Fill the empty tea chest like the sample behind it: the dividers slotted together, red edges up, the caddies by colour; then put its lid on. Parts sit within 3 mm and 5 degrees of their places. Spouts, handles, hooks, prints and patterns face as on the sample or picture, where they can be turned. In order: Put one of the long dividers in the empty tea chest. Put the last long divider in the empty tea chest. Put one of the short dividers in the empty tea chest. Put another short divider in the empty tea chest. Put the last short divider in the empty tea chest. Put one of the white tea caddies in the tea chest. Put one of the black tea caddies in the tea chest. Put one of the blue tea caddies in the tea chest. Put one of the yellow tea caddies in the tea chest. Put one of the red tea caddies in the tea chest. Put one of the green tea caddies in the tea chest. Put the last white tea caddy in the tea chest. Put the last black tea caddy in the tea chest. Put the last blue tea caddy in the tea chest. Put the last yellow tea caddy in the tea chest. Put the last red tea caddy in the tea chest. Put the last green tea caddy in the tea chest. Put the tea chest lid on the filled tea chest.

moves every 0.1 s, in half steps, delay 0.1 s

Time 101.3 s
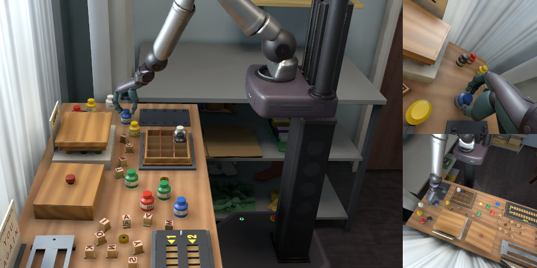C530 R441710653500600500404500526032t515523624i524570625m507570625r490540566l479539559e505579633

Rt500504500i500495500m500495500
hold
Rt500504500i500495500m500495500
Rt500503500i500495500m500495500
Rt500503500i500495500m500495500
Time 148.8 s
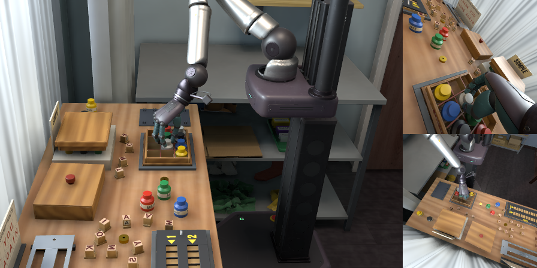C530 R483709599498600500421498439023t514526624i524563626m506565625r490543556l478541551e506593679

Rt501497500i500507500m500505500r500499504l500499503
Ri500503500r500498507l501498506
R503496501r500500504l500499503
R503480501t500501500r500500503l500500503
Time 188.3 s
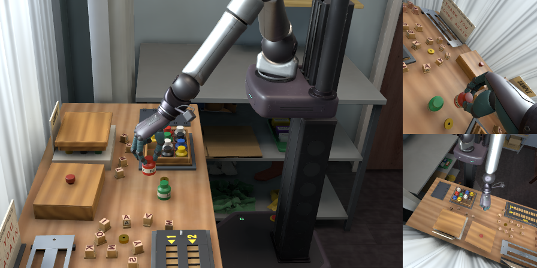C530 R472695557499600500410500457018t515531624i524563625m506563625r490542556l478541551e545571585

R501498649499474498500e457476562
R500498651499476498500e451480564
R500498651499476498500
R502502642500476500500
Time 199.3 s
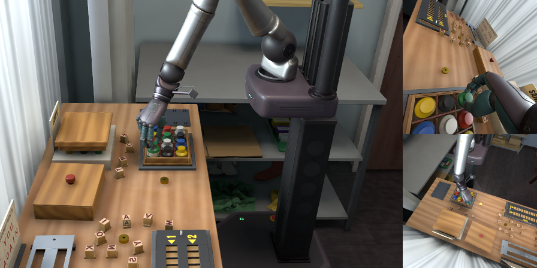C530 R473706587499600499448498415018t516531624i524564625m507565625r490542556l478542551e518573608

R503522501
hold
hold
hold
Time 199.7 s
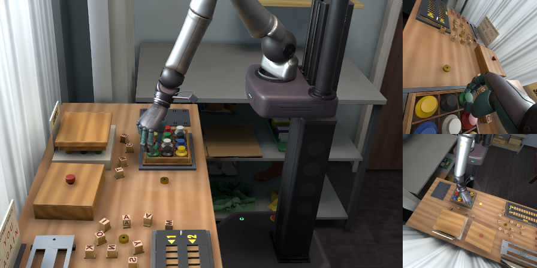C530 R473708587499600499448498415018t516531624i524564625m507565625r490542556l478542551e517576607

R501500502
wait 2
Rt501513497i499493498m499493498
Rt500504499i499498499m500497499
Rt500499500i500501500m500501500
Rt500497500i500503500m500503500
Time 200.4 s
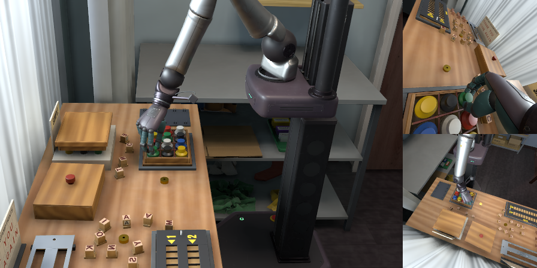C530 R473709587499600499448498415020t516530625i524564625m507565626r490542556l478542551e516576607

Rt500496500i500505500m500505500
Rt500493500i500506500m500506500r500500503l500499501
Rt500495500i500504500m500503500r500499504l501498505
Ri500501500r500498507l500499504
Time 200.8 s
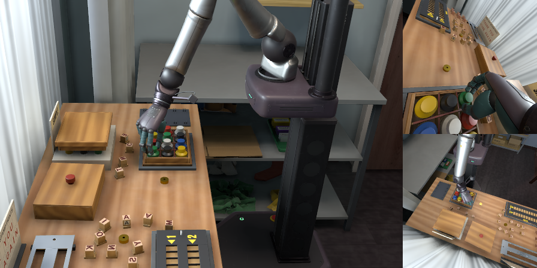C530 R473709587499600499448498415032t515524625i524570625m507571626r490542559l478540553e516576607

R503496501l500499503
R503480501r500499505l500500502
R497462499500502500500r500500502
R482436483500506500500r500500502l500500502
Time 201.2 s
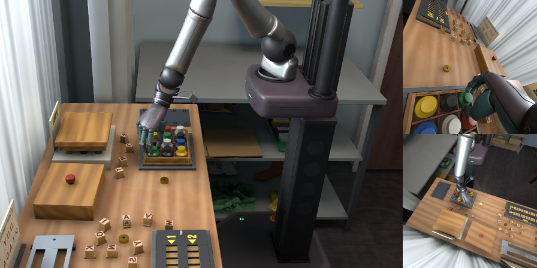C530 R473707587499600499447498415032t515523625i524570625m507571626r490540565l478540557e518574607

R459422463500512500500
R431428436500516500500l500500502e534476495
R410448417500520500500l501500501
R398470405500522500500l501500501
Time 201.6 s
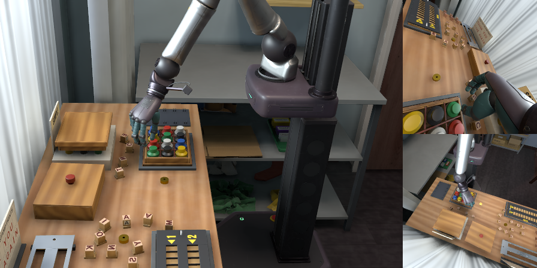C530 R464697580499600499442499419032t515523625i524570625m507571626r490540566l478540559e523570608

R392484398500524500500
R391492396500526500500
R389494397500526500500
R389496397500526500500
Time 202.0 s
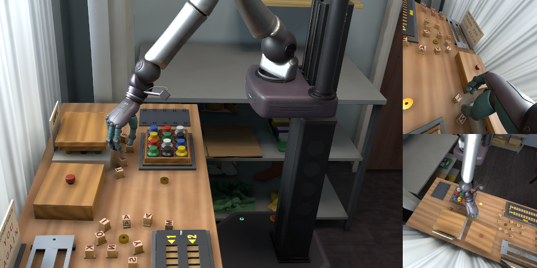C530 R448695564500600500432500427032t515523625i524570625m507571626r490540566l479540559e520577600

R389496397500524500500
R389496395500524500500
R391496396498524501500
R400500404499522503500
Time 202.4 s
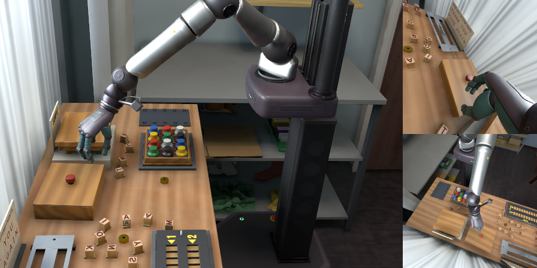C530 R430695548501600500423501436032t515523625i524570625m507571626r490540566l479540559e519592584

R414506414499518503500
R441518439500514500500
R467526462500508500500
R487524485
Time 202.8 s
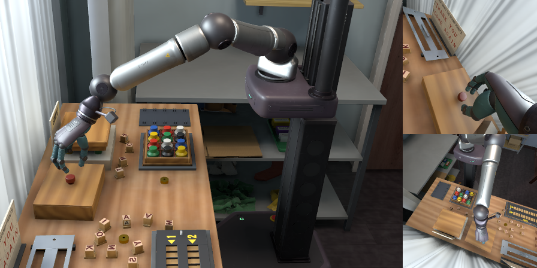C530 R419697537501600500418501443032t515523625i524570625m507571626r490540566l479540559e517608577

hold
hold
R501500502
hold
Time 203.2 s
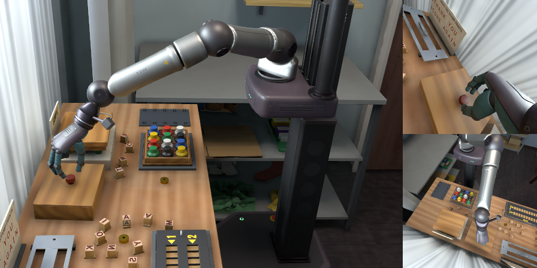C530 R418699536500600500418500443032t515523625i524570625m507571626r490540566l479540559e516610576

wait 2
R501504504
R501510504
R501520504
R501524502
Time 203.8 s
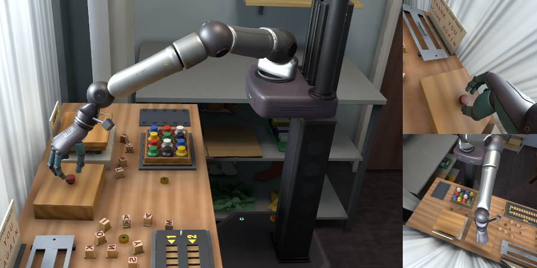C530 R418700536500600500418500443032t515523625i524570625m507571626r490540566l479540559e516611576

R501526502
R503522501
R503514501
R503506501
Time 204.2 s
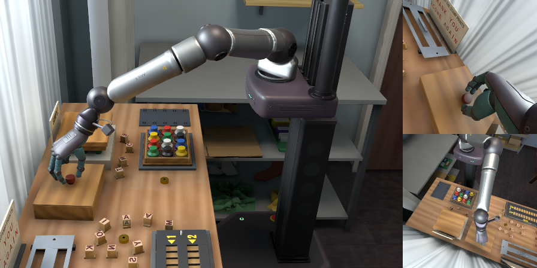C530 R418704536500600500418500443032t515523625i524570625m507571626r490540566l479540559e515614576

hold
hold
hold
Rt500506500i500495500m500494500
hold
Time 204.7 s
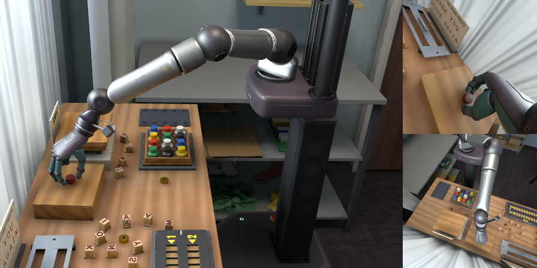C530 R418705536500600500418500443030t515524625i524569625m507570626r490540566l479540559e515614576

Rt500506500i500495500m500494500
Rt500501500i500495500m500494500
Ri500495500m500499500
Rt500502499i499499500m499498499
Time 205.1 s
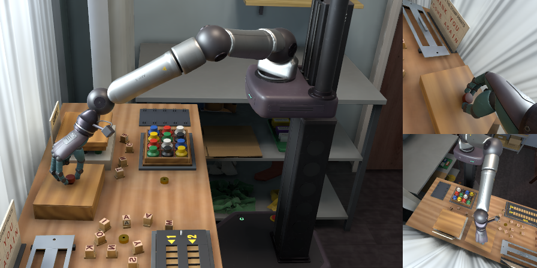C530 R418705536500600500418500443022t515526625i524563626m507564626r490540566l479540559e515614576

Rt501515496i499496498m499494497r500500499l500500499
Rt502524493i498491497m499489496r500500497l500500497
Rt502524492i498490496m500489495
Rr500500497l501501498
Ri499489496m500488495r500500497l501501498
Ri499489497r500500497l501501498
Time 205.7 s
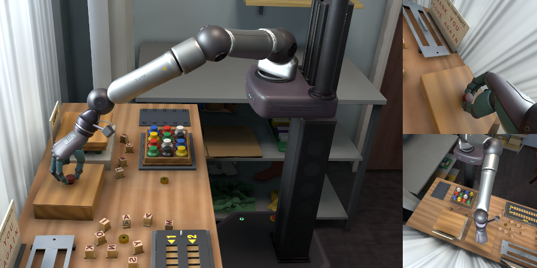C530 R418705536500600500418500443018t516530624i523563625m507564625r490540563l479540556e515614576

R501494502r500500497l500500498
R503482501
R503466503r500501497l500500498
R504434505
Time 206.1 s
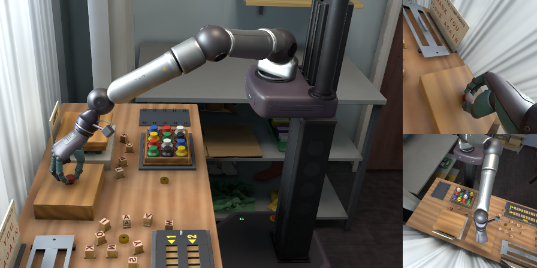C530 R418704536500600500418500443018t516530624i524563625m507564625r490540560l479541554e516613576

R507404508
R516382516t501523492r500501498l500501499e528424510
R526372529t502526490i497487495m499486494l500501499
R544376545500498500500t502529489i497486495m499485494r499501499l500501499
